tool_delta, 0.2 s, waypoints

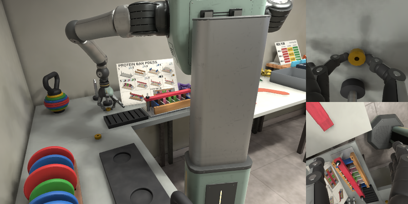R 353 287 1155, 0 100 0, 10 0 -100, 126, tips 0 -76 145, 23 74 147, 0 74 147, -23 74 147. L -311 530 1169, 0 100 1, -97 1 -26, 28, tips 0 24 144, 23 -97 134, 0 -22 146, -23 -92 138. Base. Camera 548, -2 39 92, 100 4 0

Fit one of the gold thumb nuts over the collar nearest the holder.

R500500500500500500499t500501500i500499500m500499500r500500500 L500500500500500500485t500491497i500507505m500516495r500502501 B500500500
